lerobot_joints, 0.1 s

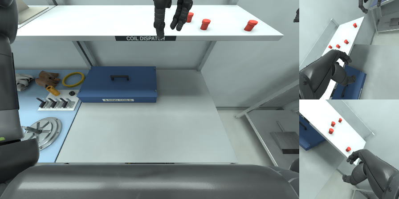R joints 113 71 -49 103 97 -113 25, 346 -372 488, 0 0 -100, 98 18 0, 46, tips 15 16 124, 23 77 125, 6 77 125, -10 40 66, -21 39 59. L joints 118 17 -62 101 95 -94 49, 345 -47 475, 0 0 -100, -75 66 0, 46, tips 15 -16 124, 24 -77 125, 6 -77 125, -10 -40 66, -21 -39 59. Torso joints 296. Base. Head 0 54. Camera 81 -2 574, 55 0 -83, 0 -100 0
{"right_j1.pos": 112.6, "right_j2.pos": 70.6, "right_j3.pos": -48.7, "right_j4.pos": 103.5, "right_j5.pos": 96.5, "right_j6.pos": -113.1, "right_j7.pos": 25.4, "right_grip.pos": 48, "right_thumb_x.pos": 14.5, "right_thumb_y.pos": 16.4, "right_thumb_z.pos": 124.5, "right_index_x.pos": 23.3, "right_index_y.pos": 76.9, "right_index_z.pos": 125.1, "right_middle_x.pos": 6.5, "right_middle_y.pos": 77.2, "right_middle_z.pos": 125.2, "right_ring_x.pos": -9.9, "right_ring_y.pos": 40.0, "right_ring_z.pos": 66.2, "right_little_x.pos": -21.4, "right_little_y.pos": 39.2, "right_little_z.pos": 59.5, "left_j1.pos": 118.4, "left_j2.pos": 16.7, "left_j3.pos": -61.9, "left_j4.pos": 100.7, "left_j5.pos": 94.7, "left_j6.pos": -93.9, "left_j7.pos": 49.1, "left_grip.pos": 48, "left_thumb_x.pos": 15.1, "left_thumb_y.pos": -16.3, "left_thumb_z.pos": 124.2, "left_index_x.pos": 23.7, "left_index_y.pos": -77.2, "left_index_z.pos": 125.4, "left_middle_x.pos": 6.1, "left_middle_y.pos": -77.1, "left_middle_z.pos": 125.2, "left_ring_x.pos": -10.1, "left_ring_y.pos": -40.2, "left_ring_z.pos": 66.2, "left_little_x.pos": -21.4, "left_little_y.pos": -38.7, "left_little_z.pos": 59.2, "t1.pos": 295.9, "forward.pos": 0.0, "left.pos": 0.0, "turn_left.pos": 0.0, "pan.pos": 0.0, "tilt.pos": 54.3}

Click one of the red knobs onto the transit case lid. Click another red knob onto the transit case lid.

{"right_j1.pos": 118.3, "right_j2.pos": 66.6, "right_j3.pos": -56.3, "right_j4.pos": 98.5, "right_j5.pos": 94.1, "right_j6.pos": -111.5, "right_j7.pos": 24.8, "right_grip.pos": 48, "right_thumb_x.pos": 14.6, "right_thumb_y.pos": 16.2, "right_thumb_z.pos": 124.5, "right_index_x.pos": 23.3, "right_index_y.pos": 76.9, "right_index_z.pos": 125.0, "right_middle_x.pos": 6.4, "right_middle_y.pos": 76.7, "right_middle_z.pos": 125.2, "right_ring_x.pos": -10.0, "right_ring_y.pos": 40.1, "right_ring_z.pos": 66.5, "right_little_x.pos": -21.4, "right_little_y.pos": 38.6, "right_little_z.pos": 58.9, "left_j1.pos": 119.8, "left_j2.pos": 11.7, "left_j3.pos": -62.8, "left_j4.pos": 88.2, "left_j5.pos": 93.3, "left_j6.pos": -93.6, "left_j7.pos": 41.0, "left_grip.pos": 48, "left_thumb_x.pos": 15.2, "left_thumb_y.pos": -15.7, "left_thumb_z.pos": 124.5, "left_index_x.pos": 24.3, "left_index_y.pos": -77.2, "left_index_z.pos": 125.5, "left_middle_x.pos": 6.5, "left_middle_y.pos": -77.6, "left_middle_z.pos": 125.1, "left_ring_x.pos": -10.1, "left_ring_y.pos": -40.2, "left_ring_z.pos": 66.3, "left_little_x.pos": -20.7, "left_little_y.pos": -38.8, "left_little_z.pos": 58.9, "t1.pos": 295.6, "forward.pos": -0.1, "left.pos": 0.1, "turn_left.pos": 0.0, "pan.pos": 0.0, "tilt.pos": 54.3}
